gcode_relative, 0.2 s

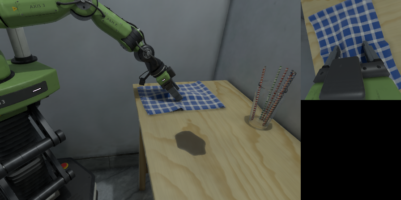R 439 508 783, 51 40 -76, 62 -78 0, 74. Camera 752 -149 1171, -49 71 -51, 81 58 3

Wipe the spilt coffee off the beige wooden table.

G91 G1 X0.9 Y-1.1 Z0.0 A0.2 B-0.1 C-0.4 S64.3
